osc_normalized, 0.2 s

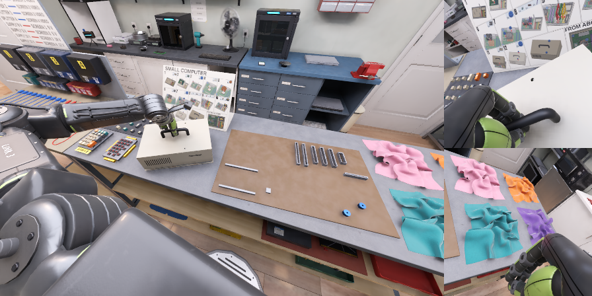R 349 -468 219, 0 0 -100, 82 -57 0, 0, tips 15 42 124, 24 50 125, 6 51 126, -10 41 60, -21 40 55. L 425 453 121, 1 -8 -100, -69 -72 5, 0, tips 15 -49 121, 23 -53 125, 5 -46 123, -10 -43 56, -22 -42 51. Base. Head 28 48. Camera 92 38 572, 59 31 -74, 47 -88 0

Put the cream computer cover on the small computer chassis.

[0.000, 0.000, 0.000, 0.000, 0.000, 0.000, 1.00, 0.006, 0.004, 0.002, 0.000, 0.000, 0.000, 0.000, 0.000, 0.000, 0.000, 0.000, 0.000, 0.000, 0.000, 0.000, 0.005, -0.004, -0.038, -0.007, 0.026, -0.014, 1.00, 0.000, 0.000, 0.000, 0.000, 0.000, 0.000, 0.000, 0.000, 0.000, 0.000, 0.000, 0.000, 0.000, 0.000, 0.000, 0.000, 0.000, 0.000, 0.000, 0.000]
